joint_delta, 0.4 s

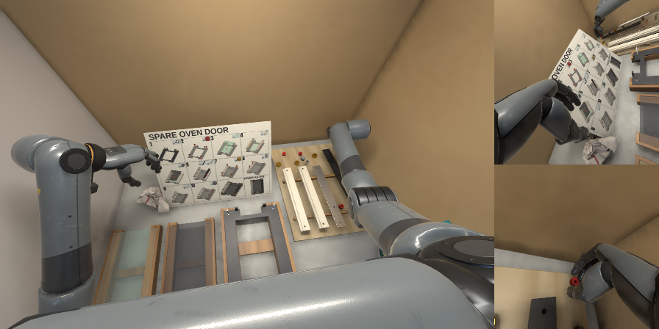R joints 30 22 11 47 3 -45 21, 650 -513 -4, 0 -1 -100, 87 -50 0, 19, tips 17 28 123, 25 65 124, 6 62 124, -13 40 67. L joints -1 21 5 135 47 -98 -22, 449 241 207, 0 -1 -100, -70 71 -1, 45, tips 17 -16 124, 26 -78 124, 6 -78 124, -15 -78 121. Torso joints 761. Base. Camera 121 -10 675, 57 -8 -82, -14 -99 0

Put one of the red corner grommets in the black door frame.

R502500499494500504501488t500505500i500494500m500494500r500501500 L501500499499499500501500i500500500m500500500r500500500 B500500500
